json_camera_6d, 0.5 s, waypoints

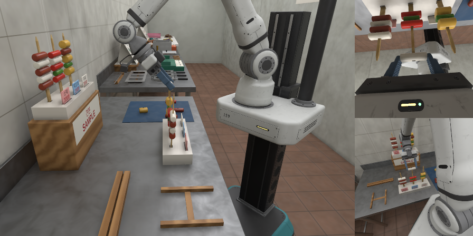R -26 -122 825, 64 69 34, -6 -39 92, 61. Base. Camera 451, 1 -92 -39
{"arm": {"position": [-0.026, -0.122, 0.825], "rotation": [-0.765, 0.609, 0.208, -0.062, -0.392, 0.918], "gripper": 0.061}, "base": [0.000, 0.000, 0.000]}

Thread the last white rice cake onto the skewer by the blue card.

{"arm": {"position": [-0.020, -0.060, 0.851], "rotation": [-0.774, 0.596, 0.214, -0.047, -0.391, 0.919], "gripper": 0.053}, "base": [0.000, 0.000, 0.000]}
